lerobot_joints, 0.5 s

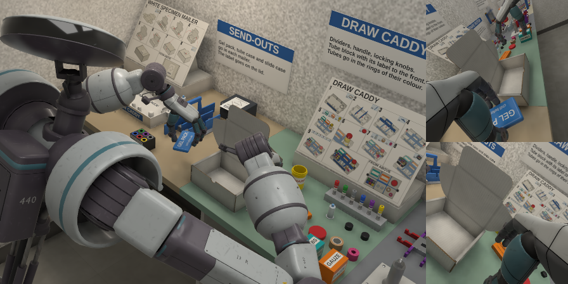R joints 64 54 -45 130 38 -82 50, 631 -181 995, 7 1 -100, 98 16 7, 81, tips 21 7 153, 30 108 155, 6 109 154. L joints 58 49 -32 117 71 -74 -12, 638 179 978, 3 -2 -100, -54 84 -3, 53, tips 22 -21 153, 30 -93 155, 6 -95 154. Torso joints 486. Base. Camera -387 -864 1963, 62 55 -56, 70 -72 7
{"right_j1.pos": 63.7, "right_j2.pos": 53.7, "right_j3.pos": -45.5, "right_j4.pos": 130.0, "right_j5.pos": 38.4, "right_j6.pos": -82.0, "right_j7.pos": 50.2, "right_grip.pos": 68, "right_thumb_x.pos": 21.2, "right_thumb_y.pos": 7.1, "right_thumb_z.pos": 153.4, "right_index_x.pos": 30.2, "right_index_y.pos": 108.4, "right_index_z.pos": 154.8, "right_middle_x.pos": 6.4, "right_middle_y.pos": 108.9, "right_middle_z.pos": 154.3, "left_j1.pos": 57.6, "left_j2.pos": 49.3, "left_j3.pos": -32.5, "left_j4.pos": 116.7, "left_j5.pos": 71.5, "left_j6.pos": -74.3, "left_j7.pos": -12.0, "left_grip.pos": 45, "left_thumb_x.pos": 21.6, "left_thumb_y.pos": -20.6, "left_thumb_z.pos": 153.2, "left_index_x.pos": 29.5, "left_index_y.pos": -93.4, "left_index_z.pos": 154.7, "left_middle_x.pos": 6.1, "left_middle_y.pos": -95.3, "left_middle_z.pos": 154.3, "t1.pos": 486.4, "forward.pos": 0.0, "left.pos": 0.0, "turn_left.pos": 0.0}

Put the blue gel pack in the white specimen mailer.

{"right_j1.pos": 63.6, "right_j2.pos": 53.8, "right_j3.pos": -45.4, "right_j4.pos": 130.0, "right_j5.pos": 38.5, "right_j6.pos": -81.8, "right_j7.pos": 50.3, "right_grip.pos": 68, "right_thumb_x.pos": 21.3, "right_thumb_y.pos": 6.9, "right_thumb_z.pos": 153.4, "right_index_x.pos": 30.5, "right_index_y.pos": 107.6, "right_index_z.pos": 154.6, "right_middle_x.pos": 6.4, "right_middle_y.pos": 109.0, "right_middle_z.pos": 154.3, "left_j1.pos": 68.1, "left_j2.pos": 33.8, "left_j3.pos": -42.6, "left_j4.pos": 107.6, "left_j5.pos": 78.1, "left_j6.pos": -81.9, "left_j7.pos": -29.7, "left_grip.pos": 33, "left_thumb_x.pos": 22.5, "left_thumb_y.pos": -34.7, "left_thumb_z.pos": 151.1, "left_index_x.pos": 29.2, "left_index_y.pos": -83.9, "left_index_z.pos": 152.5, "left_middle_x.pos": 6.3, "left_middle_y.pos": -90.0, "left_middle_z.pos": 153.1, "t1.pos": 486.4, "forward.pos": 0.1, "left.pos": 0.0, "turn_left.pos": 0.0}
